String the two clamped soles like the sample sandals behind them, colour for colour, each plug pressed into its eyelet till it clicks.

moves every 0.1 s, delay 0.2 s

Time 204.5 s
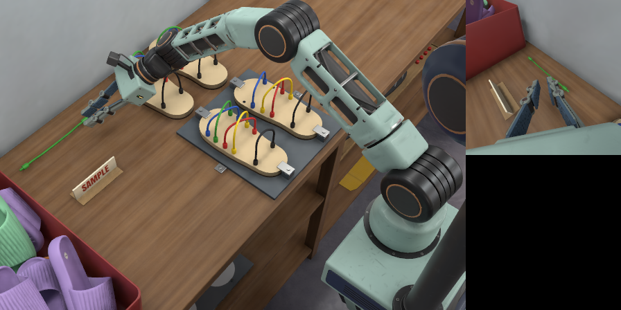C553 R416776485422561483472491596020e529683454

R475517494
R487514498500501501500
R495508501
R499503501
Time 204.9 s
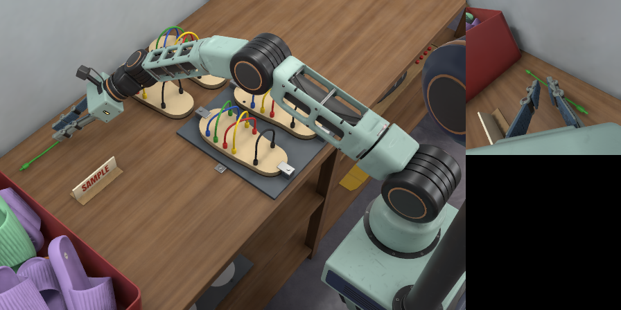C553 R400783480421559484481500598020e519698449

hold
hold
R498510501
R494519500
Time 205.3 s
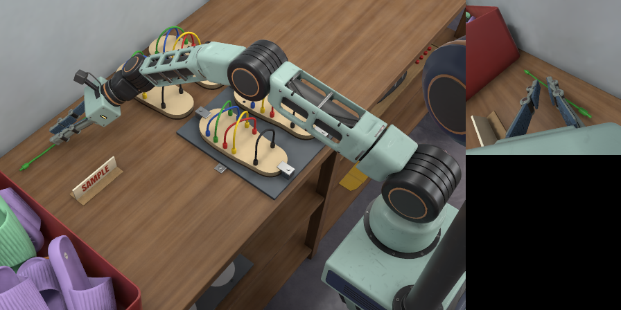C553 R398785480420558485481500598020e518701449

R491520498
R489512498
R493505499
hold
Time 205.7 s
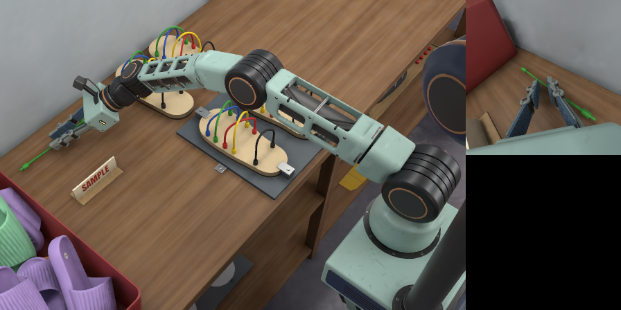C553 R396791480420558485481500598020e517708449

R500500500
hold
hold
R500500500500500500480
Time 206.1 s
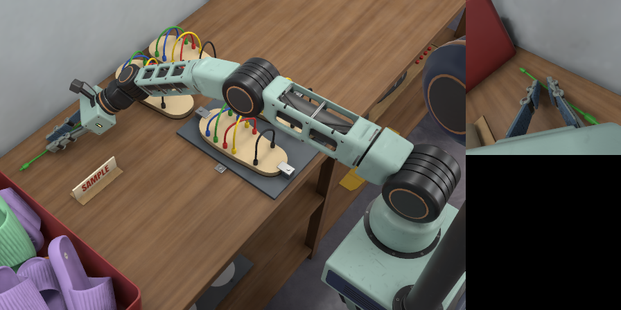C553 R394792480420558485481500598020e516711448

hold
hold
hold
hold
